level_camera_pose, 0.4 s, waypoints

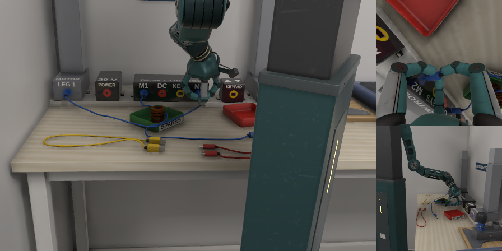R 52 374 1105, -1 98 21, -82 11 -56, 12, tips 0 -15 134, 11 7 134, -13 7 134. Base. Camera 1189, 2 38 93, 100 -4 0
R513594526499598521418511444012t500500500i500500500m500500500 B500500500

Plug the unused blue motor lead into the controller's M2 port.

R513593530498598522418511444000t500518487i478487480m524486479
